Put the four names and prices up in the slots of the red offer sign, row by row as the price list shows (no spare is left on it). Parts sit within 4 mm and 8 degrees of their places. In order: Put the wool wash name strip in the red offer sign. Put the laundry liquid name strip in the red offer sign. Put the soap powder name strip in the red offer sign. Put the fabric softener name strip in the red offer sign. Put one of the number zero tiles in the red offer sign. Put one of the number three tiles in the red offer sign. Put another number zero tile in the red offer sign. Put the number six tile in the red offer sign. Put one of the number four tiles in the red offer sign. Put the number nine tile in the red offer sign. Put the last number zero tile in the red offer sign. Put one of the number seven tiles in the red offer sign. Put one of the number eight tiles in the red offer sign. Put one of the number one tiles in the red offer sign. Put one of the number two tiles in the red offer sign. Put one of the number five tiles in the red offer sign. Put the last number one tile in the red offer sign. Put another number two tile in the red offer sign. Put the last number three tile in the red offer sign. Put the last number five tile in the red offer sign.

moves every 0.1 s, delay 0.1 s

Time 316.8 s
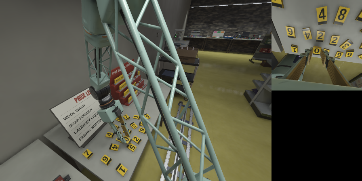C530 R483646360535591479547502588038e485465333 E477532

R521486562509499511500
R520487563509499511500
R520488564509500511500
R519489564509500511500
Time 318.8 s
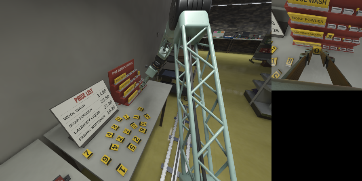C530 R518626492456587521546502589038e548484375 E477532

R508498567509501514500
R508498567509501514500
R507498567510502514500
R506499565509502513500
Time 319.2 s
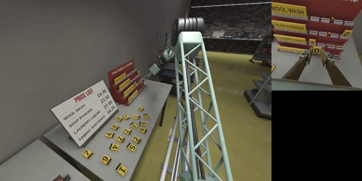C530 R523624519443577527545502589038e558502390 E477532

R506499563509502513500
R505500560509502513500
R503502554509502512500
R502504546507502510500
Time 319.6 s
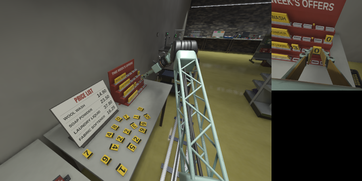C530 R526624544432565533545502589038e565526404 E477532

R501506535506502508500
R499509524505502507500
R498510514
R498510507
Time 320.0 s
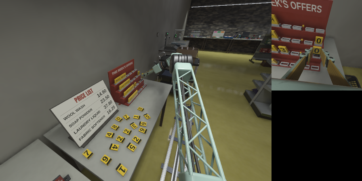C530 R527626557427557538546501589038e569546412 E477532

R498508502
R499505500
hold
hold
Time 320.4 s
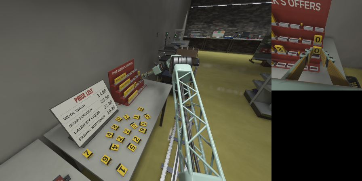C530 R527629557427556539547500588038e569549413 E477532

hold
hold
R499502500
R499504500
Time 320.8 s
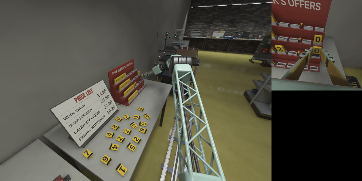C530 R527629557427556539547500588038e569549413 E477532

R499506500500499501500
R499508500
R500510500
R499510500
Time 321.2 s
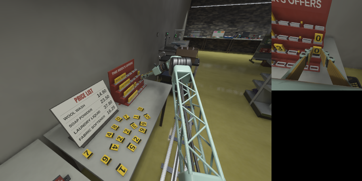C530 R526632557426555538546501589038e569551414 E477532

R500509500
R500509500
R500507500
R500505500
